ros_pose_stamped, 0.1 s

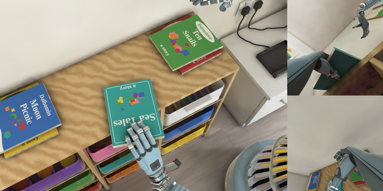R 552 -189 1083, 56 80 -20, 69 -59 -42, 108, tips 16 23 126, 25 155 127, 7 155 127, -11 156 122, -28 156 103. L 678 115 767, 78 -63 -5, -3 3 -100, 17, tips 16 -76 127, 25 -110 127, 6 -110 127, -11 -110 122, -28 -109 106. Camera 537 438 1685, 15 -43 -89, -96 -29 -2
right_pose: {position: {x: 0.5519, y: -0.1892, z: 1.0827}, orientation: {x: -0.750, y: -0.196, z: -0.483, w: 0.407}}
right_gripper: {position: 0.1080}
right_thumb: {thumb_x: 0.0161, thumb_y: 0.0228, thumb_z: 0.1263}
right_index: {index_x: 0.0249, index_y: 0.1553, index_z: 0.1273}
right_middle: {middle_x: 0.0065, middle_y: 0.1551, middle_z: 0.1273}
right_ring: {ring_x: -0.0114, ring_y: 0.1558, ring_z: 0.1225}
right_little: {little_x: -0.0280, little_y: 0.1559, little_z: 0.1030}
left_pose: {position: {x: 0.6779, y: 0.1148, z: 0.7671}, orientation: {x: -0.311, y: 0.653, z: -0.623, w: 0.298}}
left_gripper: {position: 0.0173}
left_thumb: {thumb_x: 0.0165, thumb_y: -0.0760, thumb_z: 0.1267}
left_index: {index_x: 0.0249, index_y: -0.1095, index_z: 0.1270}
left_middle: {middle_x: 0.0064, middle_y: -0.1102, middle_z: 0.1269}
left_ring: {ring_x: -0.0111, ring_y: -0.1101, ring_z: 0.1220}
left_little: {little_x: -0.0277, little_y: -0.1092, little_z: 0.1061}

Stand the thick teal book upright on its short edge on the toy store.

right_pose: {position: {x: 0.5519, y: -0.1888, z: 1.0829}, orientation: {x: -0.750, y: -0.196, z: -0.483, w: 0.407}}
left_pose: {position: {x: 0.6777, y: 0.1153, z: 0.7668}, orientation: {x: -0.313, y: 0.655, z: -0.621, w: 0.295}}
left_gripper: {position: 0.0016}
left_thumb: {thumb_x: 0.0181, thumb_y: -0.0890, thumb_z: 0.1223}
left_index: {index_x: 0.0237, index_y: -0.0969, index_z: 0.1244}
left_middle: {middle_x: 0.0063, middle_y: -0.1035, middle_z: 0.1252}
left_ring: {ring_x: -0.0110, ring_y: -0.1062, ring_z: 0.1215}
left_little: {little_x: -0.0277, little_y: -0.1072, little_z: 0.1061}
